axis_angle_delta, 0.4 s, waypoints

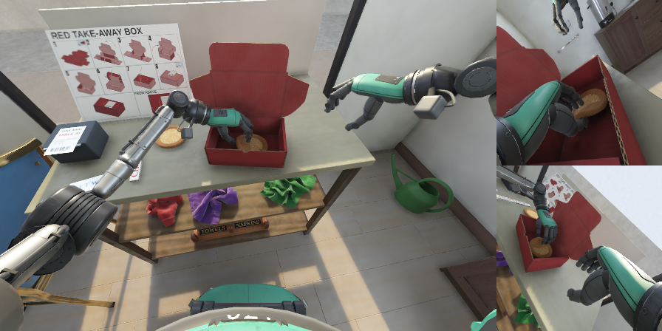R 512 -227 1003, 24 19 -95, 71 63 31, 50, tips 15 14 124, 21 79 125, 4 79 125, -12 80 122, -28 82 109. L 579 23 855, 5 -37 -93, -15 92 -38, 26, tips 15 -26 124, 21 -67 125, 4 -67 125, -13 -68 122, -27 -70 109. Base. Head 0 45. Camera 135 0 1287, 62 0 -79, 0 -100 0

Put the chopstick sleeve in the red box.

right position: 0.0 0.1 0.0; gripper: 5.1; thumb: 0.0 0.0 0.0; index: 0.0 0.0 0.0; middle: 0.0 0.0 0.0; ring: 0.0 -0.1 0.0
left position: -0.2 1.0 0.4; rotation: 0.99 0.17 0.00 6.1; gripper: 2.6; thumb: 0.0 0.0 0.0; index: 0.0 0.0 0.0; middle: 0.0 0.0 0.0; ring: 0.0 0.0 0.0; little: 0.0 0.0 0.0
base: 0.0 0.0 0.0
head: 0.5 -0.4
